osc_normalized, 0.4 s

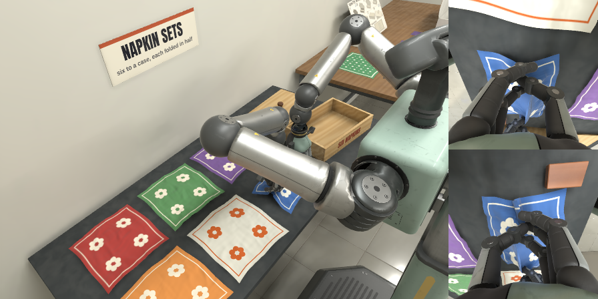R 420 -79 58, 0 0 -100, -100 0 0, 0, tips 0 0 139, 23 1 141, 0 9 147, -23 -9 142. L 419 84 58, 0 0 -100, 100 1 0, 0, tips 0 -2 137, 23 13 140, 0 -12 145, -23 8 143. Base. Camera -48 758 934, 55 -53 -64, -74 -67 -9

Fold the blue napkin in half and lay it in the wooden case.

[-0.001, 0.000, 0.095, -0.002, -0.013, 0.002, 1.00, 0.000, 0.000, 0.000, 0.000, 0.000, 0.000, 0.000, 0.000, 0.000, 0.000, 0.000, 0.000, -0.001, 0.000, 0.096, 0.000, 0.000, 0.000, 1.00, 0.000, 0.000, 0.000, 0.000, 0.000, 0.000, 0.000, 0.000, 0.000, 0.000, 0.000, 0.000, 0.000, 0.000, 0.000]
